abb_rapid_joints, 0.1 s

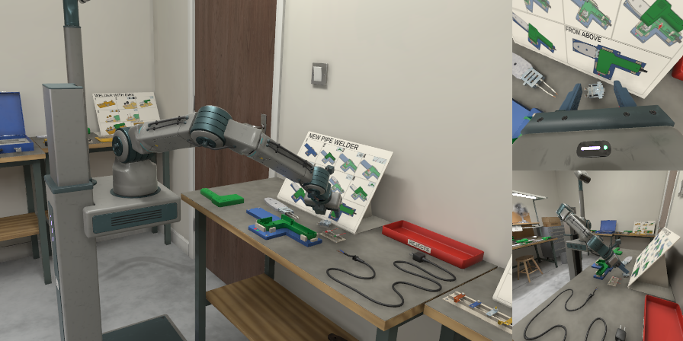R joints 78 70 52 80 -2 38 93, 595 -369 56, 62 39 -68, 54 -84 0, 60. Torso joints 514. Base. Camera -381 -1398 575, 53 80 -26, 84 -54 4
MoveAbsJ [78.4,70.3,52.4,80.1,-2.1,38.1,93.5], vmax, fine, tool0;
g_MoveTo 60.0;
Set_torso [514.0];
Set_base [0.0,0.0,0.0];

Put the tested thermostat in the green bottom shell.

MoveAbsJ [77.5,71.1,52.0,79.7,-2.1,37.4,93.4], vmax, fine, tool0;
g_MoveTo 27.0;
